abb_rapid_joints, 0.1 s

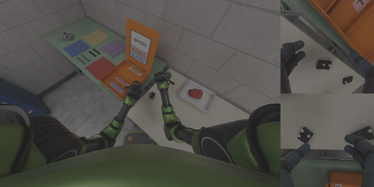R joints -11 7 109 -40 -82 -132, 567 -215 943, 15 -13 -98, -72 66 -20, 67, tips 0 -43 145, 12 42 147, -12 41 147. L joints -33 -3 119 -27 -69 -150, 493 30 942, 25 -1 -97, 97 -3 25, 87, tips 0 53 146, 12 -52 146, -12 -51 147. Torso joints 657. Base. Head 0 62. Camera 98 0 1644, 47 0 -88, 0 -100 0
T_ROB_R: MoveAbsJ [-11.5,7.1,109.1,-39.5,-81.6,-132.5], vmax, fine, tool0;
T_ROB_R: g_MoveTo 67.2;
T_ROB_R: Set_thumb [0.0,-42.7,145.1];
T_ROB_R: Set_index [11.5,41.7,146.7];
T_ROB_R: Set_middle [-11.5,41.5,146.7];
T_ROB_L: MoveAbsJ [-33.0,-2.9,119.4,-26.9,-68.6,-150.3], vmax, fine, tool0;
T_ROB_L: g_MoveTo 87.4;
T_ROB_L: Set_thumb [0.0,52.8,145.9];
T_ROB_L: Set_index [11.5,-52.2,146.5];
T_ROB_L: Set_middle [-11.5,-51.3,146.8];
Set_torso [657.4];
Set_base [0.0,0.0,0.0];
Set_head [-0.1,62.0];

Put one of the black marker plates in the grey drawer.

T_ROB_R: MoveAbsJ [-9.1,12.9,100.5,-42.0,-85.7,-125.1], vmax, fine, tool0;
T_ROB_R: g_MoveTo 67.7;
T_ROB_R: Set_thumb [0.0,-43.0,145.2];
T_ROB_R: Set_index [11.5,42.1,146.7];
T_ROB_R: Set_middle [-11.5,41.6,146.5];
T_ROB_L: MoveAbsJ [-35.3,0.3,114.9,-25.1,-69.7,-150.6], vmax, fine, tool0;
T_ROB_L: Set_thumb [0.0,52.6,145.8];
T_ROB_L: Set_index [11.5,-51.8,146.9];
T_ROB_L: Set_middle [-11.5,-51.7,146.8];
Set_base [-0.1,-0.1,0.0];
